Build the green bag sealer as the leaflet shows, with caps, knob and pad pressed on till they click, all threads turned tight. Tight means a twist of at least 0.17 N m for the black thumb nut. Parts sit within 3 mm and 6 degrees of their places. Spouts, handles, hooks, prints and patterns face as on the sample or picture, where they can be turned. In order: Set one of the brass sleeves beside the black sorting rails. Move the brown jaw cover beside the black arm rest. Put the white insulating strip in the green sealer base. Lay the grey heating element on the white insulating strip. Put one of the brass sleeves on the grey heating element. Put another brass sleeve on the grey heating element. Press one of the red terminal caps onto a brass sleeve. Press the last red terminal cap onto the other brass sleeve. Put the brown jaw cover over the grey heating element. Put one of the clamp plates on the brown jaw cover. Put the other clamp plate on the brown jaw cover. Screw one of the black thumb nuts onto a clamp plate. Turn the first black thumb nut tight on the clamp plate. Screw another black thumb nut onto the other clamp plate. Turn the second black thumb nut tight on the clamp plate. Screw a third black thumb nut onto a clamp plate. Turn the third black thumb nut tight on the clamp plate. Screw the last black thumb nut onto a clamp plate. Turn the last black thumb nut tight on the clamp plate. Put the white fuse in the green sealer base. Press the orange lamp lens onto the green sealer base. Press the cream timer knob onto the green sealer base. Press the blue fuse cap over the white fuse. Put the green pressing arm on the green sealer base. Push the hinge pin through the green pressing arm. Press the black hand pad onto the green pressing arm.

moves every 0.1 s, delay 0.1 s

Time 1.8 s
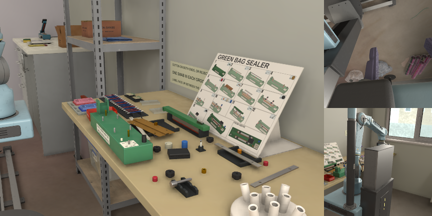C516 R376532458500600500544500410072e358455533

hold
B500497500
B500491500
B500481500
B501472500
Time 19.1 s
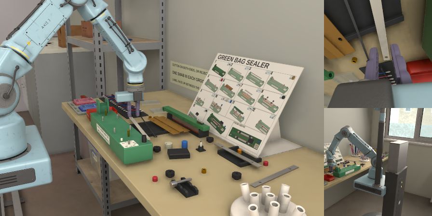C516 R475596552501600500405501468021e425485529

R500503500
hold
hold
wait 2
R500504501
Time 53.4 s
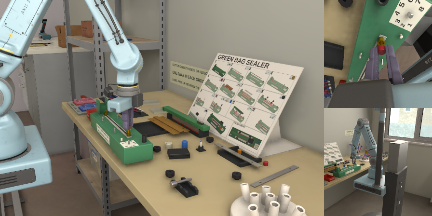C516 R475583483500600499452500412013e430464482

R500505500
R500506500
hold
hold
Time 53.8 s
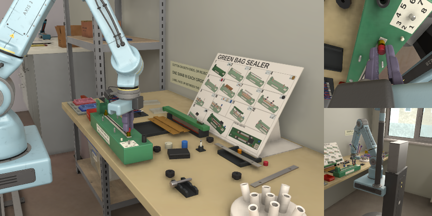C516 R475585483500600499452500412013e432465483

R500501500
hold
R500501500
R500503500
R500505500
R500507500
R500509500
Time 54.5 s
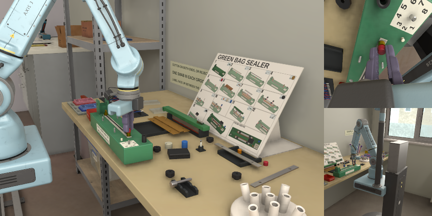C516 R475585483501600499452500412013e432465483

R500510500
R500511500
R500511501
hold
R500508501
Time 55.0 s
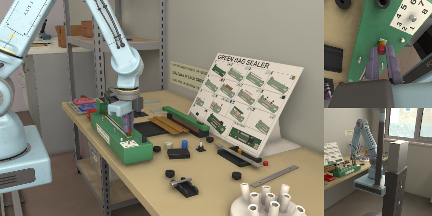C516 R475586483501600499452500412013e433465483

R500505501
R500502501
R500499501
R500498501
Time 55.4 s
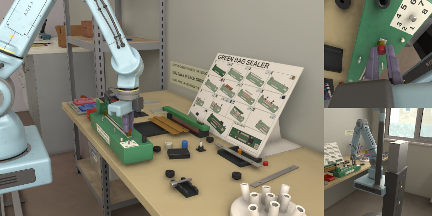C516 R475586483500600499452499412013e432465483

hold
hold
R500498501500500500510
R500498501500500500506
hold
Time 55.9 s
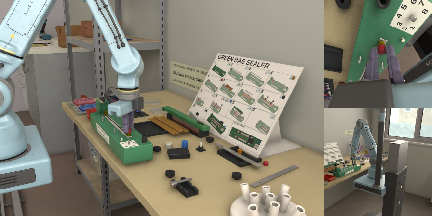C516 R475585483500600499452499412017e432465483

hold
hold
R501498501
R503494501
R505489500
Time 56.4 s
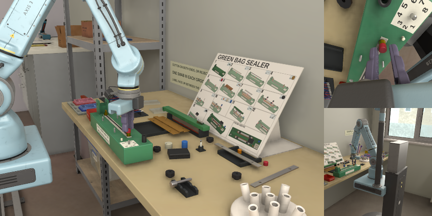C516 R475585483500600499452499412019e432465483

R515487497500499499503
R532489494500498498500
R546494491499497498500
R552498490499497497500
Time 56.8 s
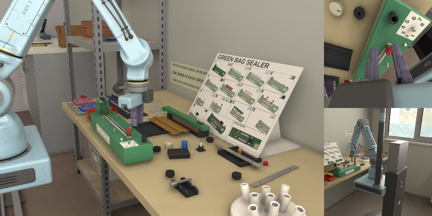C516 R485579482502600499454500411022e432464482

R553500490499497496500
R552502490499496496500
R553503490499496496500
R553504489499497497500
